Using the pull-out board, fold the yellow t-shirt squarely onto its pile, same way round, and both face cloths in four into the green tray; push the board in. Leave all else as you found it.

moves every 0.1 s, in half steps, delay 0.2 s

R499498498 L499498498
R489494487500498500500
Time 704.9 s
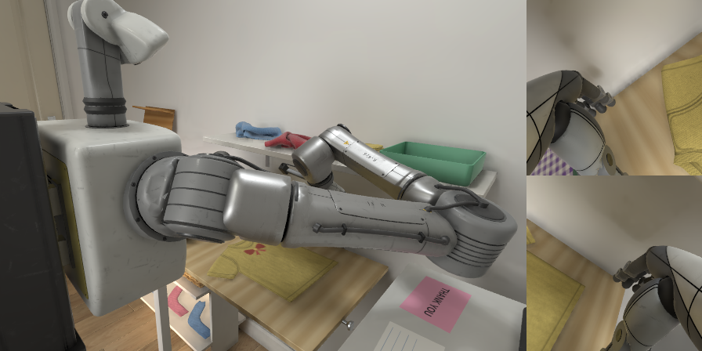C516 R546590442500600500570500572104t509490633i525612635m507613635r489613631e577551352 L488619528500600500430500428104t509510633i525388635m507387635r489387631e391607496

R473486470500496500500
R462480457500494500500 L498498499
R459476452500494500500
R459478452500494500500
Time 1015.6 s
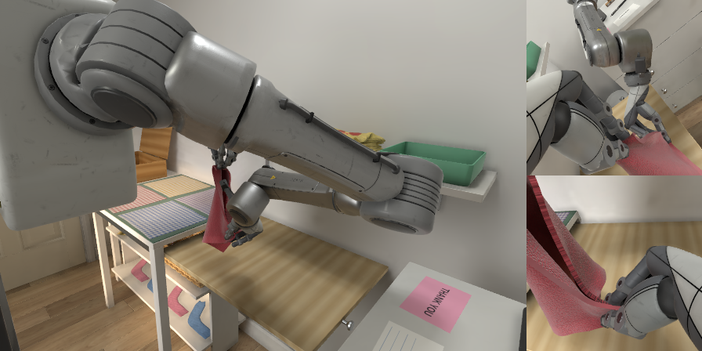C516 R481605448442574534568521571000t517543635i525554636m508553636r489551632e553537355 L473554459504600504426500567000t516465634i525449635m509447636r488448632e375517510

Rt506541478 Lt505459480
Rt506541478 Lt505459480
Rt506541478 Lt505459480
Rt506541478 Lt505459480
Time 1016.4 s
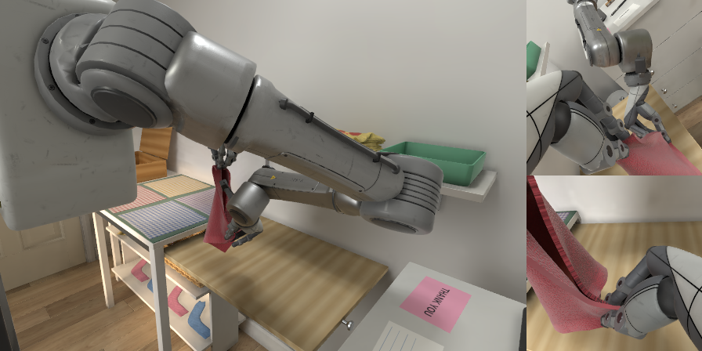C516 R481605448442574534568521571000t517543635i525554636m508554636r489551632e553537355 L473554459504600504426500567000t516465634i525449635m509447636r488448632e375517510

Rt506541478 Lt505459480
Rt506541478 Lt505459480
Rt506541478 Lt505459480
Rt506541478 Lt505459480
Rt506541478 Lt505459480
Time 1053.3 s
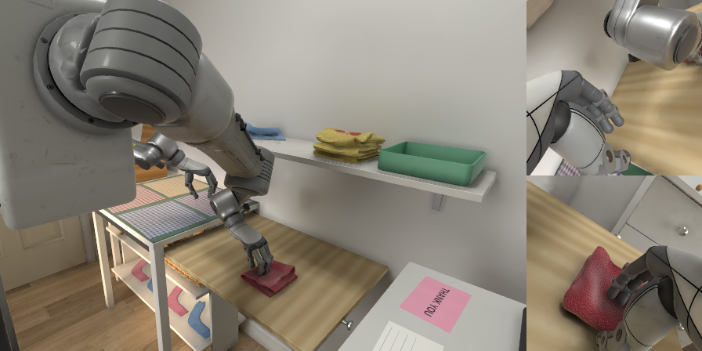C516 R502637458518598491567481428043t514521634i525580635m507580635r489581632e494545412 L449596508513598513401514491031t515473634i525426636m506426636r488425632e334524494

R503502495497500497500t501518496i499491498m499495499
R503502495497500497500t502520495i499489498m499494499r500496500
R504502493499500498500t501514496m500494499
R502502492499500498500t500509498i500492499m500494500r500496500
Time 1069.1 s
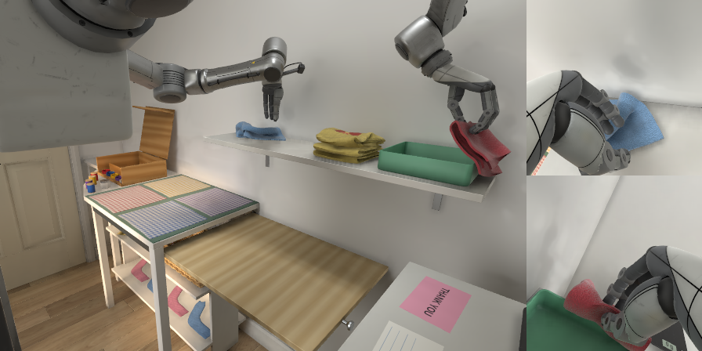C516 R619520423518598500572487431007t517542632i525565635m506566635r488562632e558446364 L514526527503600503507503400028t515471634i525427636m506427636r488427632e427500498

R469522525496500499500t501515494
R471522525t501515494
R469522525498500499500t501515494
R469522523499500498500t501515494
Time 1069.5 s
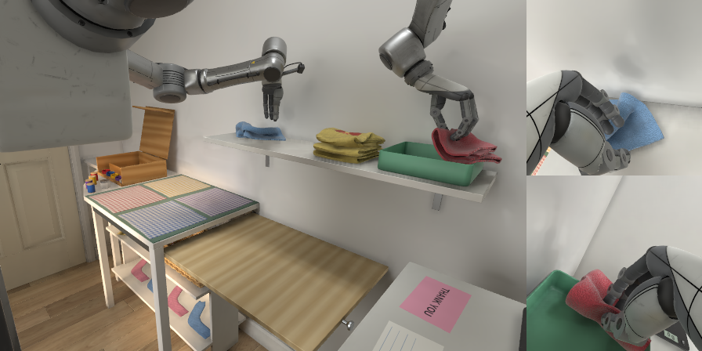C516 R613525429518598498572486432007t517542632i525565635m506566635r488561632e557449370 L513526526503600503507503400028t515471634i525427636m506427636r488427632e427500498

R471520524499500498500t501515494
R474520522499500498500t501515494
R477520519499500498500t501515494
R480520515t501515494
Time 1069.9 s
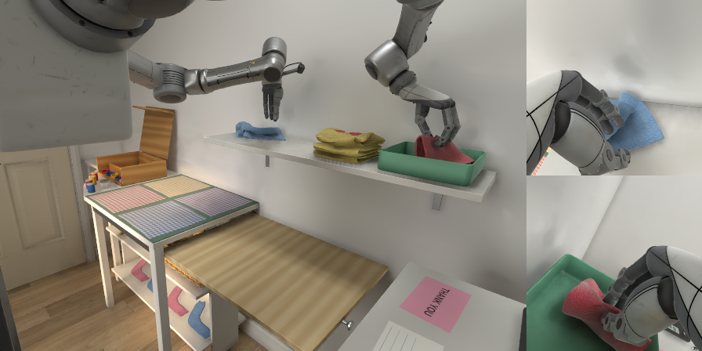C516 R608530434519598497571484432007t517543632i525565635m506566636r488561632e555452376 L513526527503600503507503400028t515471634i525427636m506427636r488427632e427500498

R480518513t501515494
R482516512t501515494
R488510507t501515494
Rt501515494
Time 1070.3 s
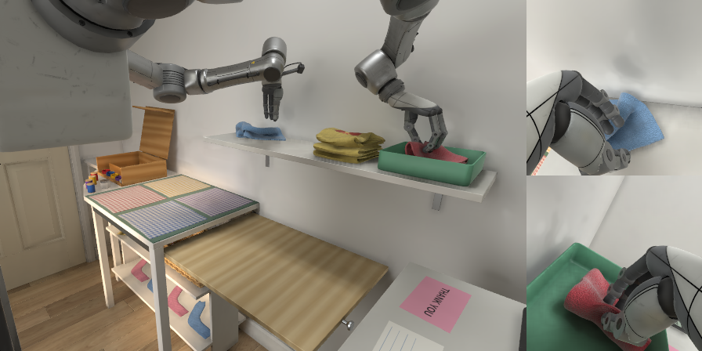C516 R604534438520598496571483432007t517543632i525565635m506566636r488561632e553455380 L513526527503600503507503400028t515471634i525427636m506427636r488427632e427500498

R496498499t501515494
Rt501515494
Rt501515494
Rt501515494
R497498497t501515494
R497496495t501515494
Rt501515494
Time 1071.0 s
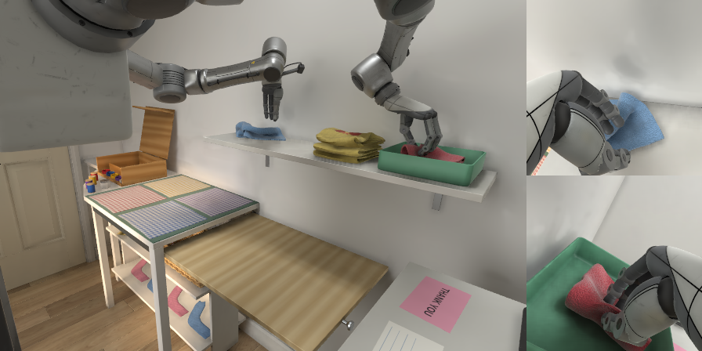C516 R603536439520598496571483432007t517543632i525565635m506566636r488561632e552456382 L513526527503600503507503400028t515471634i525427636m506427636r488427632e427500498

Rt501515494
Rt501515494
Rt501515494
R496500499t501515494
R496506501t501515494
R495510503t501515494
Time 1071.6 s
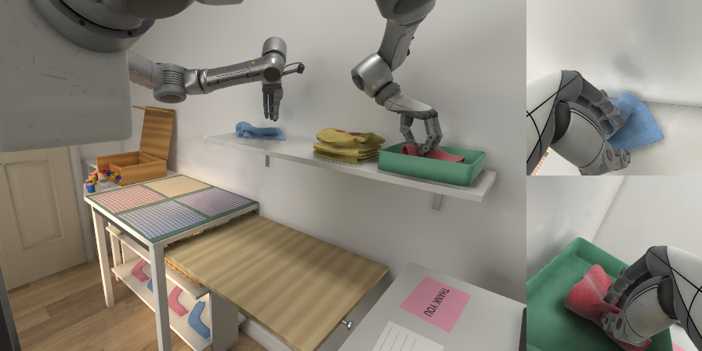C516 R603536439520598496571483432007t517543632i525565635m506566636r488561632e553456381 L513526527503600503507503400028t515471634i525427636m506427636r488427632e427500498

R493512502t501515494
R493514504t501515494
R493514504t501515494
R495512503t501515494
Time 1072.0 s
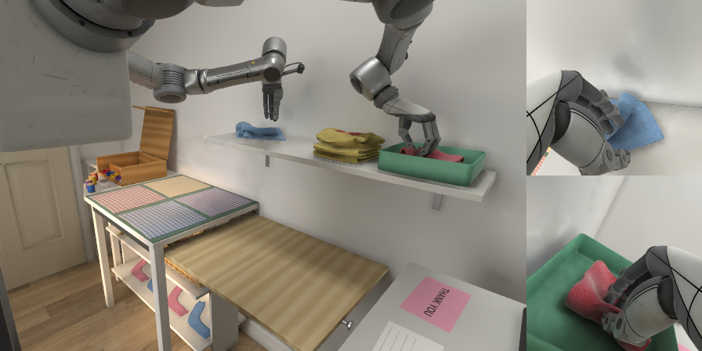C516 R602538440520598496571483432007t517543632i525565635m506566635r488561632e552457382 L513526527503600503507503400028t515471634i525427636m506427636r488427632e427500498

Rt501515494
Rt501515494
Rt501515494
Rt501515494
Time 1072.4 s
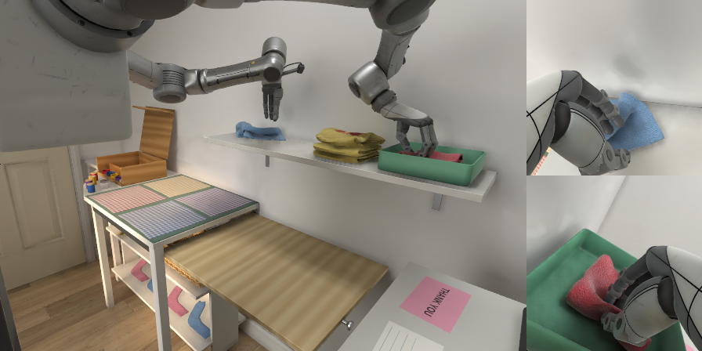C516 R602540441520598496571483432007t517543632i525565635m506566635r488561632e552459384 L513526527503600503507503400028t515471634i525427636m506427636r488427632e427500498

Rt501514495i498490497m500494497r500499499
R496500499t500507497i499495498m500497498r500502499
R496500501t499495501i499502500m500502500r500507500
R494500500t498489502i500506501m500505500r500509500
R494500500t498491502i500503501m501502500r500505500
R494498500t498491501i500504500m501503500r500505500
R496494501t499496500m500503500r500504500
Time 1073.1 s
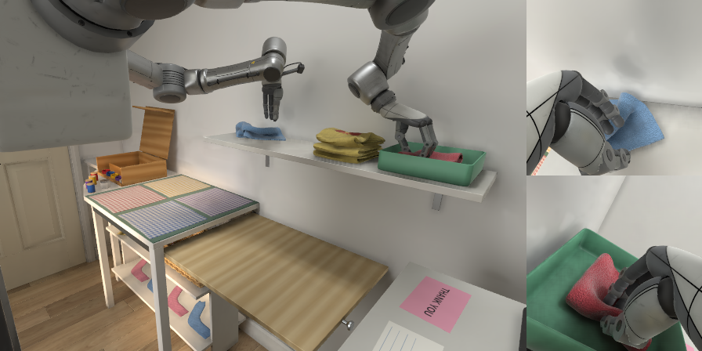C516 R601541441520598496571483432015t516537634i525567635m506568635r488568631e551459384 L513526527503600503507503400028t515471634i525427636m506427636r488427632e427500498

R496486501t500499500r500503500
R496478499i500501500m500502500
R497470497
R500466494501500502500m500499500r500499500
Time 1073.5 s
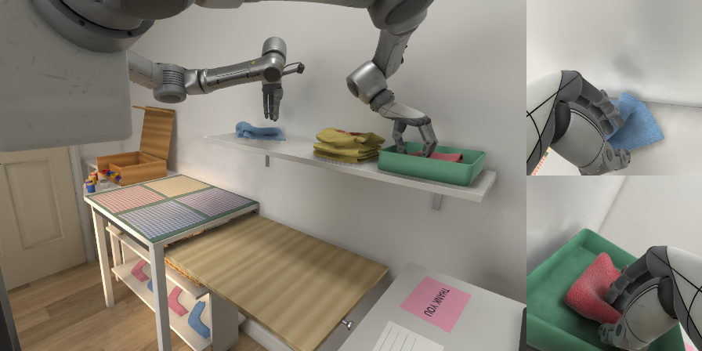C516 R601540442520598496571483432026t515529634i525571635m506572635r488573631e551459384 L513526527503600503507503400028t515471634i525427636m506427636r488427632e427500498

R500458492503500503500m500499500
R501452490505500503500
R499446487507498504500
R501444482509496506500
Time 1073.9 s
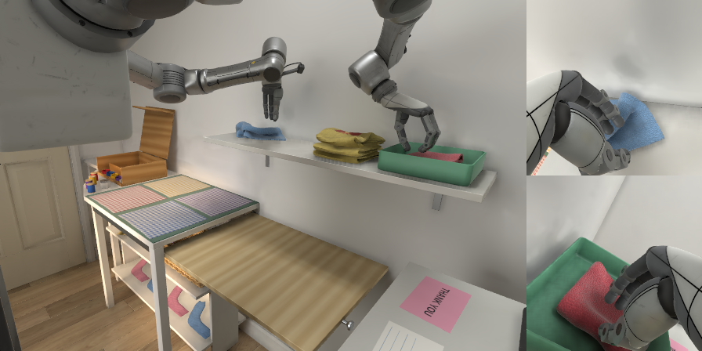C516 R601533441519598497571484432026t515530634i525571635m507572635r488572631e552454382 L513526527503600503507503400028t515471634i525427636m506427636r488427632e427500498

R502440478511494507500
R502440476510494509500
R503438474510492509500
R503446474508492508500
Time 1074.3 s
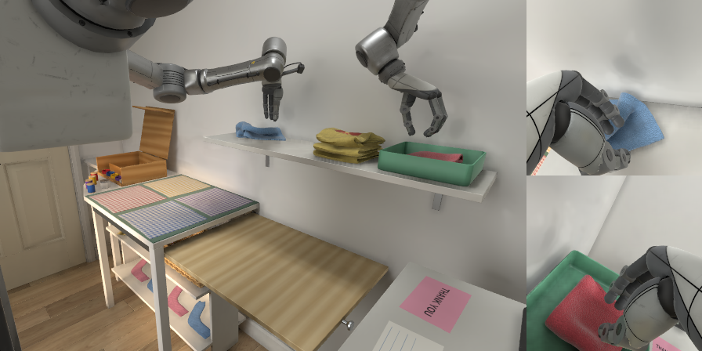C516 R601522438515599504574491433026t515530634i525571635m507572635r488572631e555447373 L513526527503600503507503400028t515471634i525427636m506427636r488427632e427500498

R500466484
hold
R498498501500500500500
hold
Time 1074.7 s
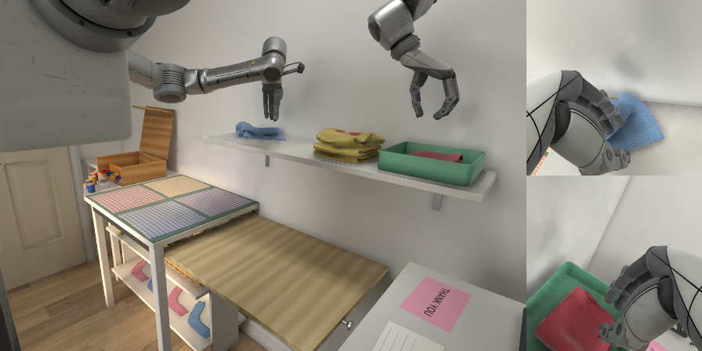C516 R602512434510599510577499436026t515530634i525572635m507572635r488572631e557440363 L513526526503600503507503400028t515471634i525427636m506427636r488427632e427500498

R495496495500496500500 L498500501
R495490480499484498500 L501508504500498500500
R493484469499472496500t500499500i500501500m500501500r500501500 L504516507498498501500
R493482465498466493500 L504522509498498501500
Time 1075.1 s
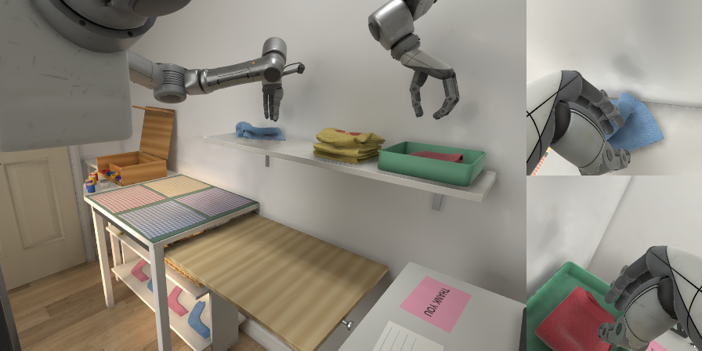C516 R602512434510599510578499437026t515530634i525572635m507572635r488572631e557440363 L514526527503600503507503400028t515471634i525427636m506427636r488427632e427500498

R491484465498466493500t500499500r500501500 L505522512
R490486466497468495500t500499500 L505524514500498500500
R492484467497468495500i500501500r500501500 L505522514498496501500
R492482467497466495500 L505520514
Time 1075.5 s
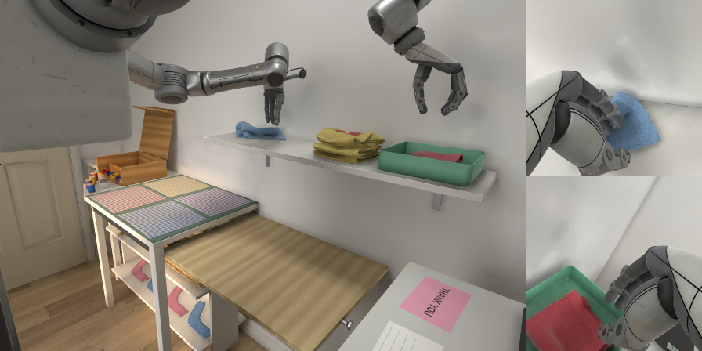C516 R601509428512599511589494456028t515529635i525572635m507573635r488573631e558436351 L515531529502600502508502400028t515471634i525427636m506427636r488427632e428501496

R492484467497466495500t500499500m500501500 L505518512
R490486466499466496500 L504518509
R486486467497466495500i500501500m500501500r500501500 L500518508500498500500
R483488469497466497500 L500518508e510496494
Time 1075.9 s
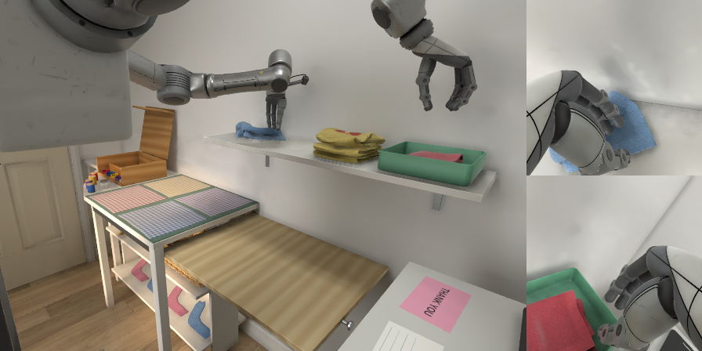C516 R600507421512599512597490478029t515528634i525573635m507573635r488574631e559433337 L517536532500600500510500400028t515471634i525427636m506427636r488427632e431501495

R481492468497466497500t500499500m500501500 L500516506
R477496469497466497500 L498514506
R475498469495466495500t500499500i500501500r500501500 L498516506
R475498471495464495500 L499516504
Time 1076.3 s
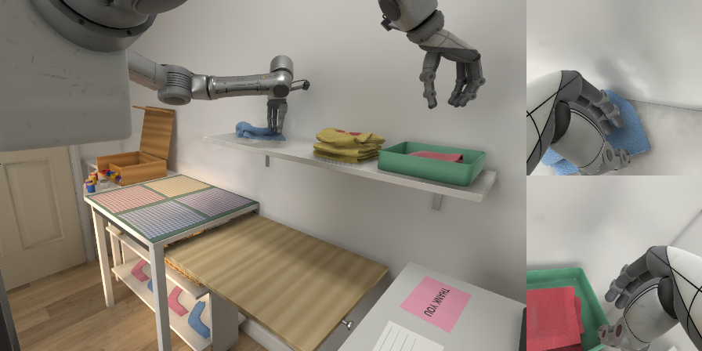C516 R598505415512598513599487503031t515528634i525574635m507574635r488575631e557432323 L518539534500600500511500401028t515471634i525427636m506427636r488427632e432501494

R476498471497464497500t500499500i500501500m500501500 L497514503
R477498469497464497500 L496514501
R478498472497468497500 L496512499
R486498484499482498500
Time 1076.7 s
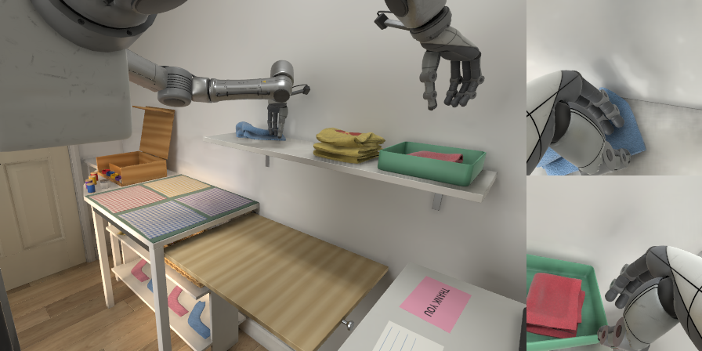C516 R593505409513598513595484529032t515527634i525575635m507575635r488576631e555433311 L518543535500600500511500401028t515471634i525427636m506427636r488427632e432503493

R493498496
hold
Lr501500499
hold
